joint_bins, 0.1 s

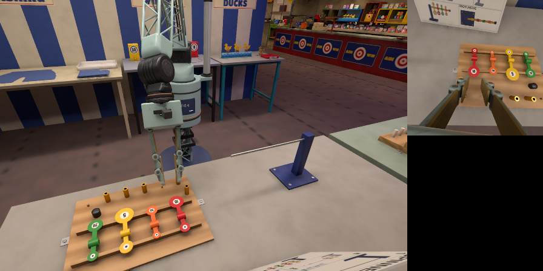R joints 21 45 98 29 14 -42, 931 -299 82, 43 -4 -90, -10 -100 0, 38. Torso joints 143. Camera 1449 -385 547, -80 31 -52, 36 93 1

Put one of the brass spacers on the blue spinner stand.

127 128 128 127 128 129 55 128
